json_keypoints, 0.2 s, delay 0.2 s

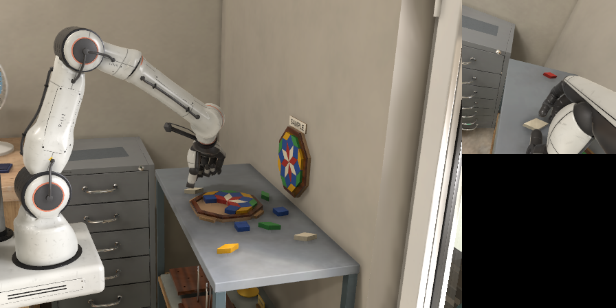R 532 213 32, -16 11 -98, 54 84 1, 16, tips 24 40 155, 24 93 156, 9 62 106, -14 57 94, -30 56 85. Base. Camera -21 -1311 618, 39 87 -28, 92 -40 3
{"arm": {"points": [551.3, 199.8, 150.1, 522.2, 198.1, 32.4, 541.4, 228.1, 32.6], "thumb": [24.0, 40.3, 154.8], "index": [24.3, 92.8, 156.4], "middle": [9.1, 61.8, 105.5], "ring": [-14.3, 57.0, 93.9], "little": [-30.3, 55.5, 84.8]}, "base": [0.0, 0.0, 0.000]}

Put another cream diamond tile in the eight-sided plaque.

{"arm": {"points": [551.2, 205.3, 148.0, 521.8, 202.7, 30.3, 539.4, 233.7, 30.6], "thumb": [24.1, 40.4, 154.8], "index": [24.2, 92.6, 156.4], "middle": [9.1, 61.9, 105.8], "ring": [-14.4, 57.1, 94.0], "little": [-29.4, 55.5, 84.3]}, "base": [0.0, -0.1, 0.000]}
